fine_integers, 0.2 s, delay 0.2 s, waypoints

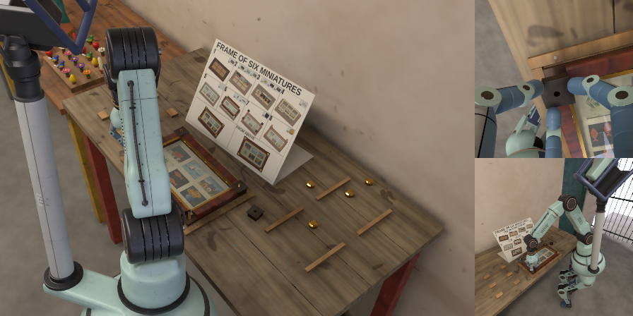R 358 286 77, 0 1 -100, 20 -98 -1, 32, tips 0 -21 145, 22 13 146, -22 13 146. Base. Camera -587 -374 1075, 69 23 -69, 33 -94 1
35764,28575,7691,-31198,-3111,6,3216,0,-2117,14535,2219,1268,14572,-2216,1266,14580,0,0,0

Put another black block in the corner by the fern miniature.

35766,28577,7291,-31189,-3113,-20,1763,0,-1571,14319,1357,803,14240,-1350,796,14247,-19,-43,7
